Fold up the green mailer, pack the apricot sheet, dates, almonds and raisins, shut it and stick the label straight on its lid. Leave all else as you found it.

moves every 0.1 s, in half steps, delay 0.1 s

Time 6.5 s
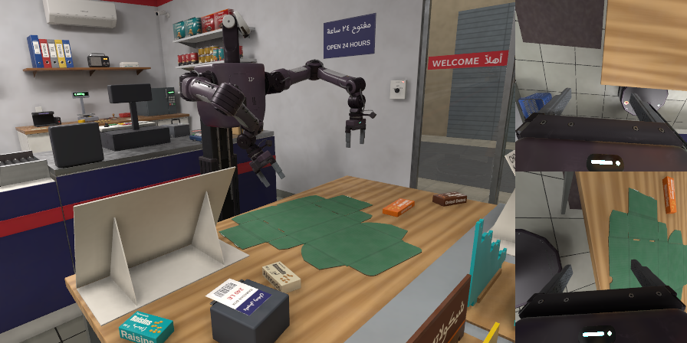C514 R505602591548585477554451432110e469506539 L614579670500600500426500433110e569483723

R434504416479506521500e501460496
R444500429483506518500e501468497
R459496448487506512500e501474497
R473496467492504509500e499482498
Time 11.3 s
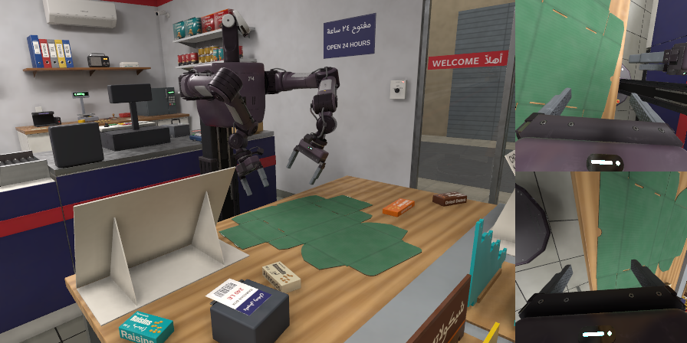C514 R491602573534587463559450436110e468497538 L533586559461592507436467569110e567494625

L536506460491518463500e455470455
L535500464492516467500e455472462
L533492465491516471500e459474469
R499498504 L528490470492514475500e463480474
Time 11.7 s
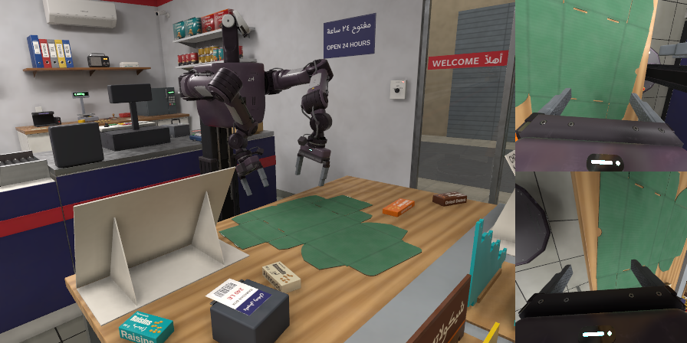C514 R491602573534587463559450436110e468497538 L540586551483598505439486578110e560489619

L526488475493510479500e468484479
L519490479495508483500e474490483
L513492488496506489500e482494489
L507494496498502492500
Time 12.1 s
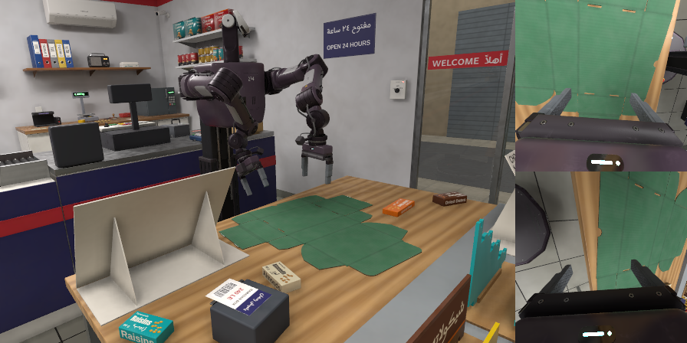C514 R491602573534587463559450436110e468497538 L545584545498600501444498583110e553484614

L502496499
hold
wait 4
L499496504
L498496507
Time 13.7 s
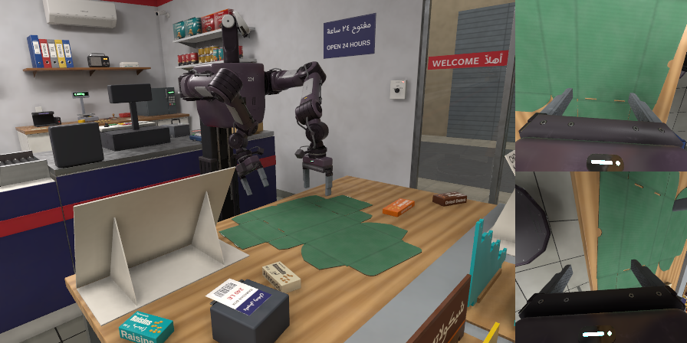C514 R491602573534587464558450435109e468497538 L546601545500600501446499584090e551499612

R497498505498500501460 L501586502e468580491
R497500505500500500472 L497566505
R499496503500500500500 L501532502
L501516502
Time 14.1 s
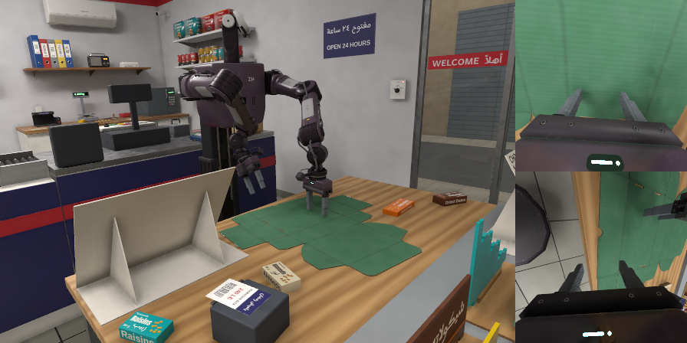C514 R491602573534587463558450436060e468497538 L546617544500600500445500584070e546511610

L497516505
L499512504
hold
hold
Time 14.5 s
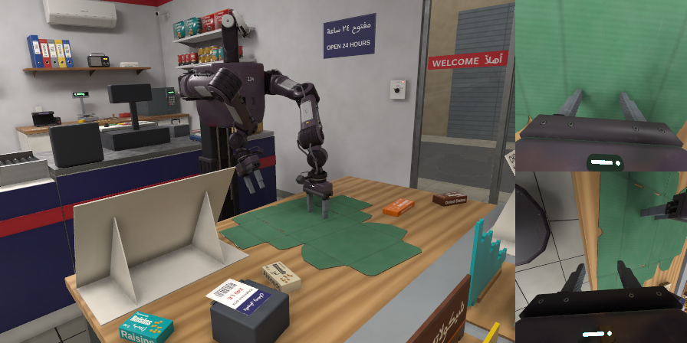C514 R491601573534587463558450436060e468497538 L546618544500600500445500584069e545512610

hold
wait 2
R503498501
hold
R503500501
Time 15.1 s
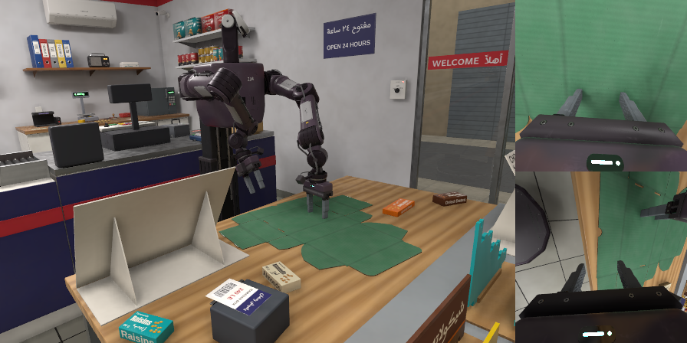C514 R491601573534587463558450436060e468497538 L546618544500600500445500584069e545512610

hold
hold
L495512516500498500500
L492512530500494500500
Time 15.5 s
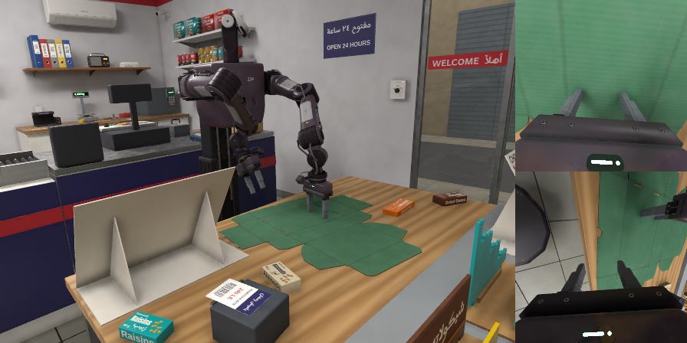C514 R491602573533587463558450436060e468497538 L546618545500600499445501584069e546512611

L484512551500490500500
L480512565500488500500
L478510572500486500500
R498504507 L480510569500486500500
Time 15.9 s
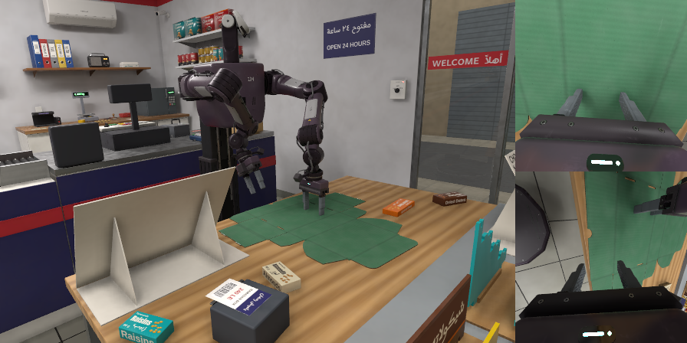C514 R492602573534587463558450436060e468497538 L543618555500600499438500578069e558510618

R487532519 L484510555500490500500
R477556528498502501500e529564525 L489506539500494500500
R482542522e524548522 L493490523
L502474506
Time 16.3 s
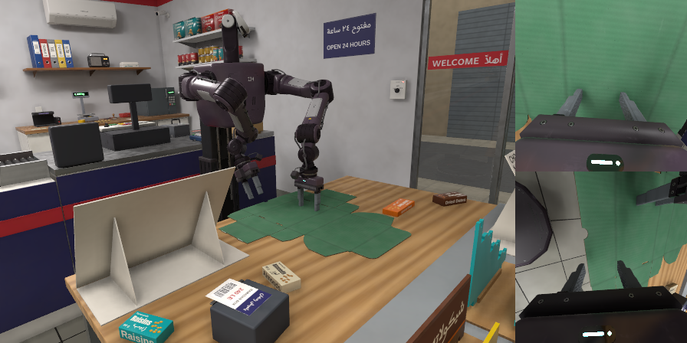C514 R489610577533587462558450436060e473507542 L541618564500600500434500575070e563509623

R497500503 L525476473
L543492451
L532512463
L511524488
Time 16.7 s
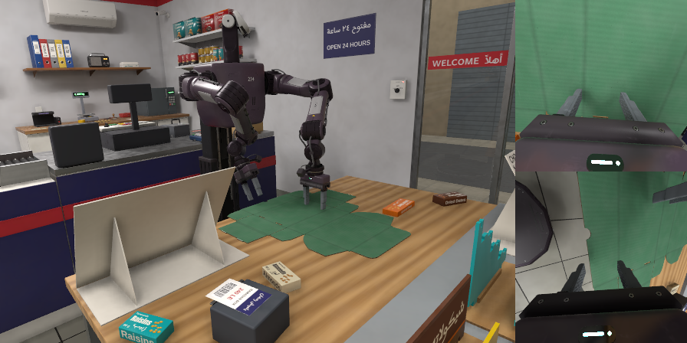C514 R488610577533587462558450436060e473507542 L547616556500600500434500575070e560509619

L501526502
L499520504
L499518504
hold
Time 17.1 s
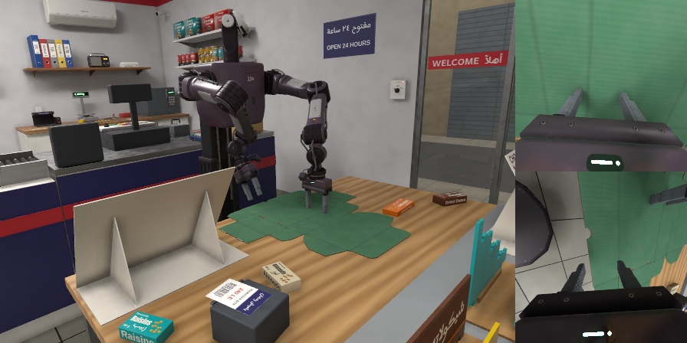C514 R488610577533586462558450436060e473507542 L547618556500600499434500575069e559511619

hold
hold
R507518496
R512536492e484510488
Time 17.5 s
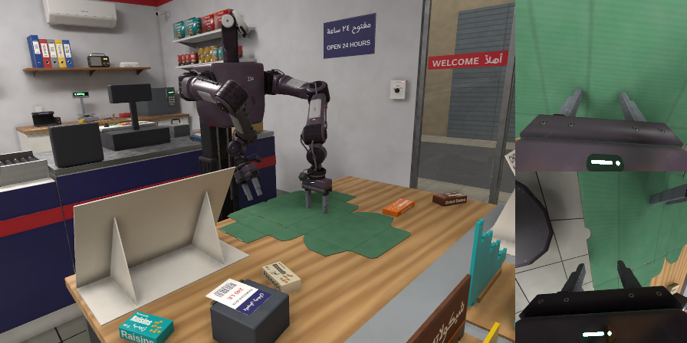C514 R488611577533587462558450436060e473507542 L547618556500600500434500575069e558511619

R515540489501502497500e472516484
R515532487e469512482
R514490485e456500472
R517446482501500502500e439488460
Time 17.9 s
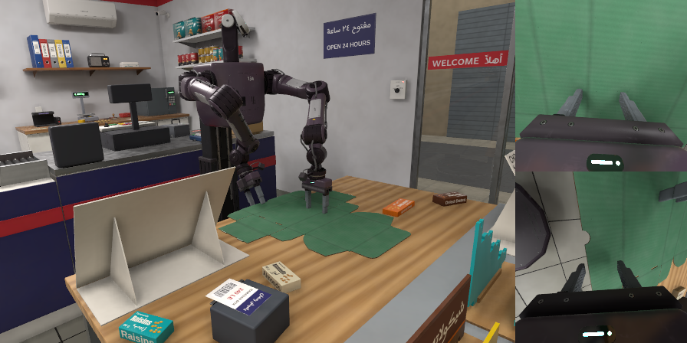C514 R492617574533586462557450435060e465510537 L547618556500600500434500575069e558511619

R524432476506500506500e426472458
R534436466511500509500e432450463
R543450457523500520500e438434469 L496518508500500500500
R550464451534500529500
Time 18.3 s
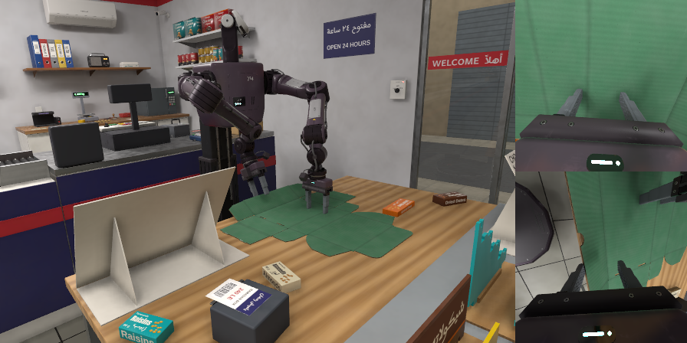C514 R496605568526592469561460432061e453505531 L548618555500600500433500574069e558511618

R553480448537500532500
R553494448537502532500
R551506448526502523500
R550518451514500510500
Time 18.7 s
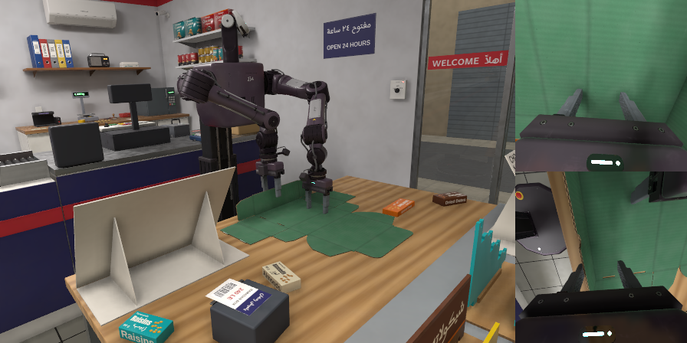C514 R506602557503600496566495425061e447497529 L548618555500600500433500574069e558511618

R543530455
R533538465
R523540474e526518511
R516538483e526516511
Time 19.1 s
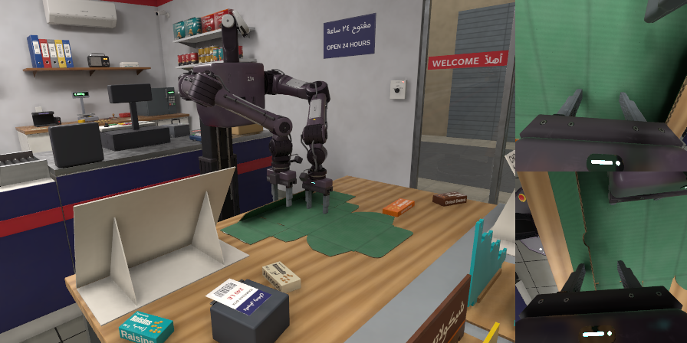C514 R514608548500600501566501425061e453500530 L548618555500600499433500574069e558511618

R511536488
R509540489
R507538489495502497500
R506538492
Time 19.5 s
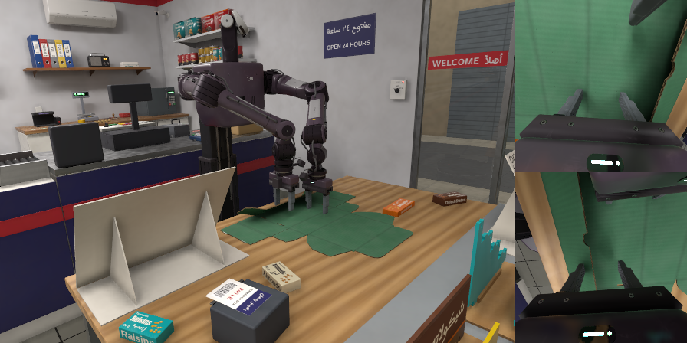C514 R515611547499600503567503425062e456501532 L548618555500600499433501574068e558511618

R504536492
R503530495
R498510501
R489484512
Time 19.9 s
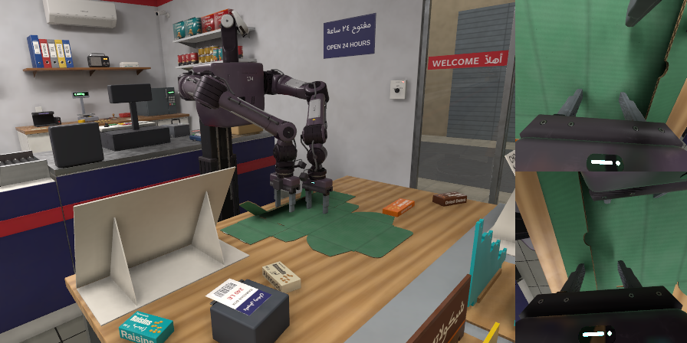C514 R516612547498600503566503425060e456502532 L548618555500600499433500574068e558511618

R473460529
R457452549495500497460 L497510511500502500460
R442484564497500499460 L495470518500502500460
R437522572497500499460e484510495 L493424531500502500460
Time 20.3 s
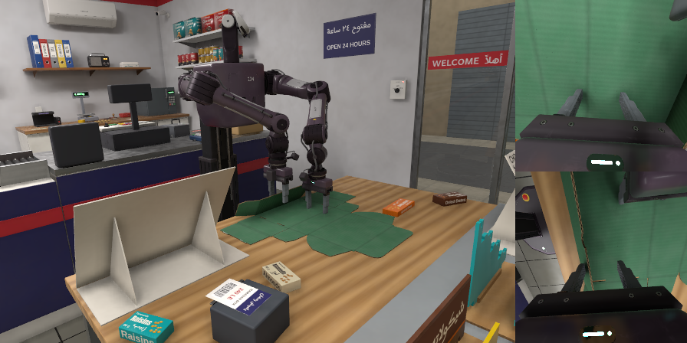C514 R507605556500600500566500425058e449499529 L547616557500600500433500575070e560509620

R451532557498502501460e497514499 L494398548
R475522533500500500460e501520502 L487406573500500500460
R490512516500500500471e503510501 L478430591502502499460
Re505504503 L470452599502502499471
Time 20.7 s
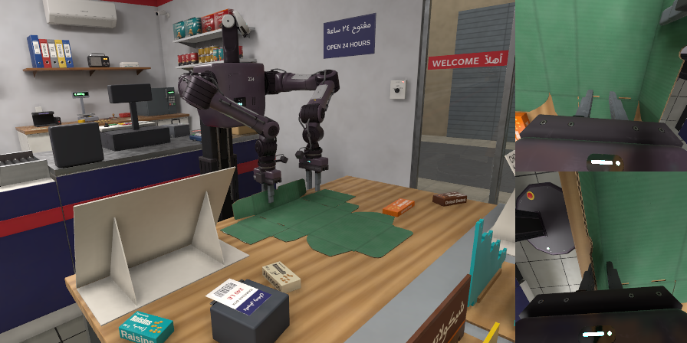C514 R501611564500600500566500425010e448502529 L545597571501600499434501575029e573497632

L464476606
R496502501 L457492612
R489502512 L455498610501500502500e526502555
R479504521 L455500610e521502548
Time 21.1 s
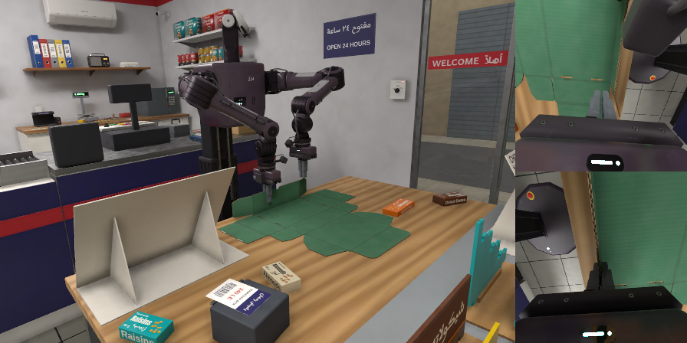C514 R500611565500600500566499425003e448502529 L536594594500600499434501575000e581495645

R483508518 L455500610e518506543
R492510509 L456502602e513508536
L473502563
L491500519
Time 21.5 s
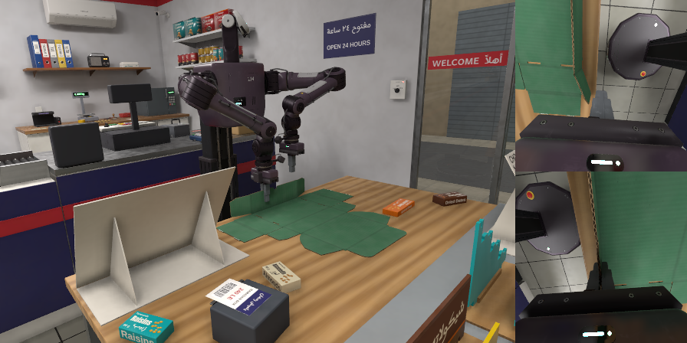C514 R498611566501600498566498425003e448502529 L528594614500600499434501576000e583496652

R495512504
hold
hold
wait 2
L499500498
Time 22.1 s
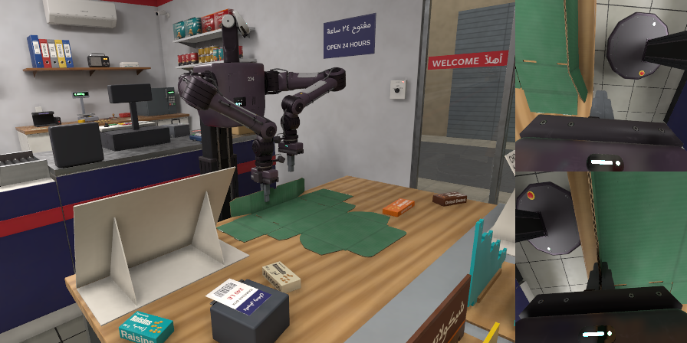C514 R498611566501600499566499425003e448502529 L528594614500600500434500575000e584496653

hold
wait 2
R495512504503500501540
R495512504503500501540
R495512504503500501540
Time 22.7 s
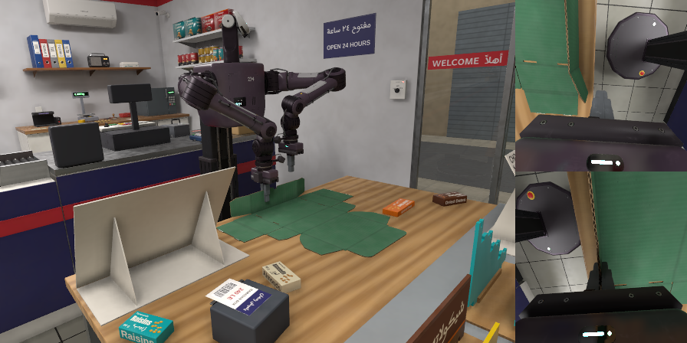C514 R498611566501600499566499425003e448502529 L528594614500600500434500575000e584497653

R495512504503500501540
R499504503502500499534
hold
hold
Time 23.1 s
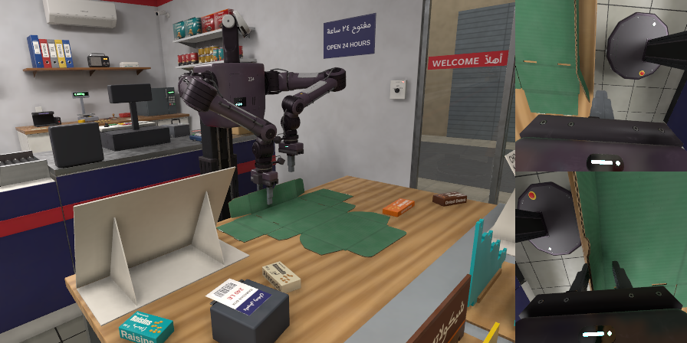C514 R498612567500600500566500425043e448503529 L528594614500600500434500575000e584497653

hold
hold
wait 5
R496500501
hold
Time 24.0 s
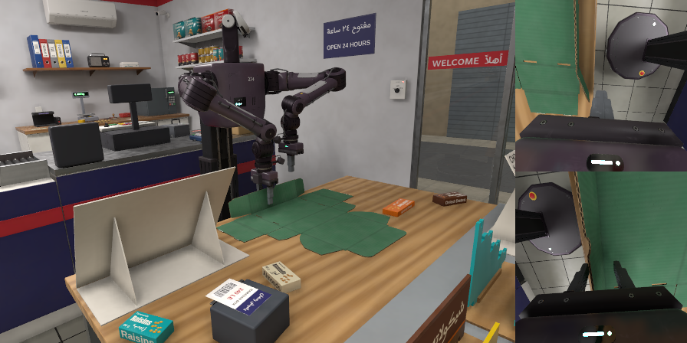C514 R498612567501600500566500425046e448503529 L528594614500600500434500575000e584497653

hold
hold
R498498501500500500460 L486528494
R498498501500500500460 L474556489
